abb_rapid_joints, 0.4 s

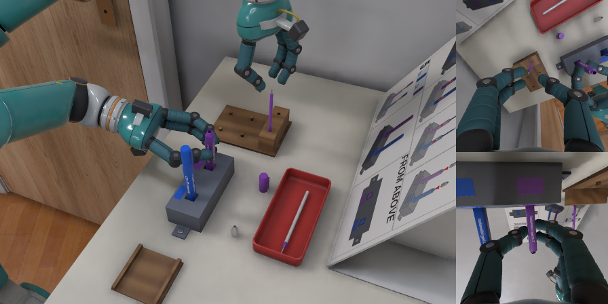R joints 143 -18 -107 63 46 -83 31, 496 313 81, 96 12 -25, -12 99 0, 8, tips 0 -13 145, 12 12 146, -12 11 146. L joints 127 87 -86 79 -78 97 -102, 562 422 166, 9 4 -100, -52 -85 -8, 19, tips 0 19 145, 12 -18 147, -12 -17 146. Torso joints 380. Camera 756 -166 638, -29 63 -72, 92 39 -3
T_ROB_R: MoveAbsJ [143.0,-17.5,-106.8,63.0,46.4,-82.9,31.0], vmax, fine, tool0;
T_ROB_R: g_MoveTo 7.6;
T_ROB_R: Set_thumb [0.0,-13.2,144.8];
T_ROB_R: Set_index [11.5,11.5,146.1];
T_ROB_R: Set_middle [-11.5,11.4,146.0];
T_ROB_L: MoveAbsJ [127.1,87.0,-85.6,78.8,-78.0,96.8,-101.5], vmax, fine, tool0;
T_ROB_L: g_MoveTo 19.2;
T_ROB_L: Set_thumb [0.0,18.7,145.1];
T_ROB_L: Set_index [11.5,-17.7,146.7];
T_ROB_L: Set_middle [-11.5,-17.4,146.1];
Set_torso [379.6];

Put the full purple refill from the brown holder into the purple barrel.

T_ROB_R: MoveAbsJ [142.7,-17.7,-107.0,62.1,46.2,-82.3,30.6], vmax, fine, tool0;
T_ROB_R: g_MoveTo 0.0;
T_ROB_R: Set_thumb [0.0,2.2,137.8];
T_ROB_R: Set_index [11.5,1.9,142.4];
T_ROB_R: Set_middle [-11.5,-1.4,140.3];
T_ROB_L: MoveAbsJ [126.1,88.3,-85.5,79.3,-77.6,95.9,-102.3], vmax, fine, tool0;
T_ROB_L: g_MoveTo 19.3;
T_ROB_L: Set_thumb [0.0,18.5,145.1];
T_ROB_L: Set_index [11.5,-17.8,146.7];
T_ROB_L: Set_middle [-11.5,-17.5,146.1];
